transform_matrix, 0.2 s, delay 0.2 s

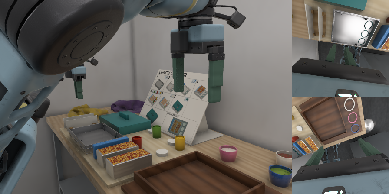R 481 -307 295, 0 0 -100, 0 -100 0, 110. L 331 307 197, 0 -1 -100, 10 -99 1, 26. Base. Camera 214 -699 380, 38 90 -20, 92 -39 -3
right matrix: 1.000 0.000 0.001 0.481 0.000 -1.000 0.001 -0.307 0.001 -0.001 -1.000 0.295; gripper: 0.110
left matrix: 0.995 0.102 0.005 0.331 0.102 -0.995 -0.006 0.307 0.004 0.007 -1.000 0.197; gripper: 0.026
base: 0.000 0.000 0.000

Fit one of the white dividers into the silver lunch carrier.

right matrix: 1.000 -0.001 0.001 0.481 -0.001 -1.000 0.000 -0.307 0.001 0.000 -1.000 0.295
left matrix: 0.990 0.143 0.002 0.324 0.143 -0.990 0.002 0.389 0.002 -0.001 -1.000 0.138
